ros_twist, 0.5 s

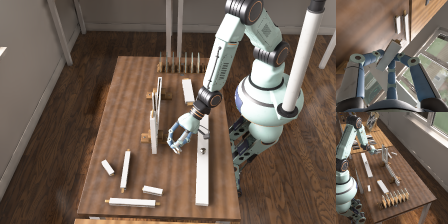R 419 381 143, 57 46 -68, 64 28 72, 13, tips 0 -28 146, 7 4 146, -8 4 146. Base. Camera 421 1102 1097, 2 -69 -72, -100 -3 0

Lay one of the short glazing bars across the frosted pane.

twist: {linear: {x: 0.008, y: -0.126, z: 0.059}, angular: {x: 0.63, y: -0.33, z: -0.85}}
gripper: {position: 0.000}
thumb: {thumb_x: 0.000, thumb_y: 0.000, thumb_z: 0.000}
index: {index_x: 0.000, index_y: 0.000, index_z: 0.000}
middle: {middle_x: 0.000, middle_y: 0.000, middle_z: 0.000}
cmd_vel: {linear: {x: 0.000, y: 0.000}, angular: {z: 0.000}}
